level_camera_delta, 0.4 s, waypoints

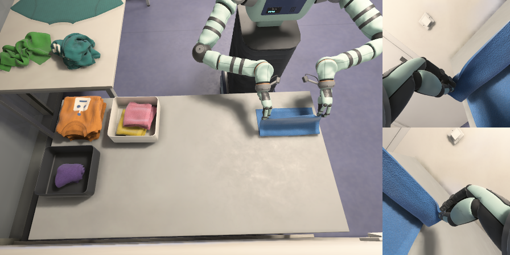R 301 938 490, 2 92 -40, 4 -40 -92, 0, tips 12 37 103, 17 47 105, 4 47 104. L 548 938 499, 1 91 -40, -3 40 91, 0, tips 11 -36 104, 19 -38 104, 2 -47 106. Base. Camera 1797, -3 91 42, 100 3 0

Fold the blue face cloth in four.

R499514520499500500500t502511496i499490496m500496498 L499514520500500500500t503484493i498507497m501508496 B500500500
